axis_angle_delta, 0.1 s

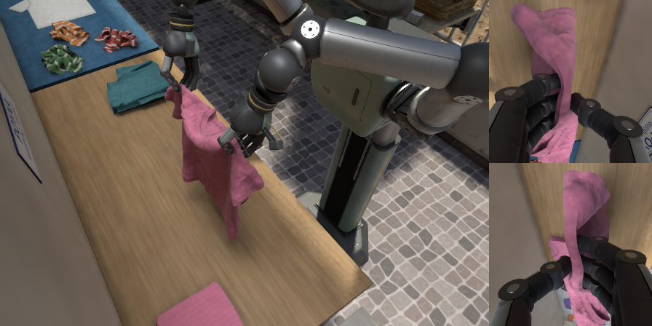R 586 -176 1322, 33 25 -91, -94 1 -33, 0, tips 0 -5 142, 23 11 147, 0 11 146, -23 11 147. L 582 89 1315, 34 -22 -92, 94 2 34, 0, tips 0 5 142, 23 -11 147, 0 -11 145, -23 -11 146. Base. Camera 842 546 1898, -34 -54 -77, -84 55 -1

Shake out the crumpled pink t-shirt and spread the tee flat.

right position: -0.1 -0.1 -0.1; rotation: -0.31 -0.19 0.93 0.8; thumb: 0.0 0.9 -0.5; index: 0.0 0.0 0.0; middle: 0.0 -1.4 -0.7; ring: 0.0 0.0 0.0
left position: -0.1 -0.2 0.5; rotation: 0.98 0.07 -0.16 1.1; thumb: 0.0 -0.9 -0.5; index: 0.0 0.0 0.0; middle: 0.0 1.4 -0.6; ring: 0.0 0.0 0.0
base: 0.0 0.0 0.0
